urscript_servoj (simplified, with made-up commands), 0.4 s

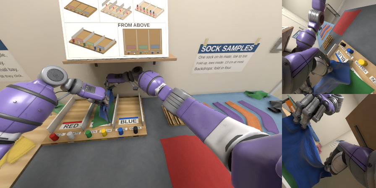R joints 93 23 -43 45 115 -55 -96, 734 -95 171, 53 42 -74, 8 84 53, 0, tips 15 34 124, 23 47 125, 7 46 124, -10 43 56. L joints 94 16 -49 75 83 -81 -73, 586 -32 168, 35 -14 -93, 38 92 0, 0, tips 19 -50 122, 24 -65 125, 5 -51 125, -10 -43 56. Torso joints 401. Base. Head -28 36. Camera 174 -41 496, 71 -38 -59, -47 -88 0
right: servoj([1.6269, 0.4008, -0.7556, 0.7797, 1.9986, -0.9566, -1.6805])
right: rq_move(255)
right: set_thumb([0.015, 0.034, 0.124])
right: set_index([0.023, 0.047, 0.125])
right: set_middle([0.007, 0.046, 0.124])
right: set_ring([-0.010, 0.043, 0.056])
left: servoj([1.6480, 0.2738, -0.8547, 1.3133, 1.4521, -1.4101, -1.2663])
left: rq_move(255)
left: set_thumb([0.019, -0.050, 0.122])
left: set_index([0.024, -0.065, 0.125])
left: set_middle([0.005, -0.051, 0.125])
left: set_ring([-0.010, -0.043, 0.056])
set_torso([0.401])
set_base([0.000, 0.000, 0.0000])
set_head([-0.4875, 0.6298])

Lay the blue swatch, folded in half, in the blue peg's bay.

right: servoj([1.5983, 0.4705, -0.7926, 0.8362, 2.0361, -0.9440, -1.6787])
right: set_thumb([0.017, 0.052, 0.118])
right: set_index([0.020, 0.038, 0.120])
right: set_middle([0.005, 0.039, 0.121])
right: set_ring([-0.010, 0.042, 0.056])
left: servoj([1.6228, 0.2401, -0.8774, 1.3340, 1.4189, -1.3791, -1.2262])
left: rq_move(254)
left: set_thumb([0.017, -0.060, 0.117])
left: set_index([0.023, -0.061, 0.123])
left: set_middle([0.005, -0.043, 0.120])
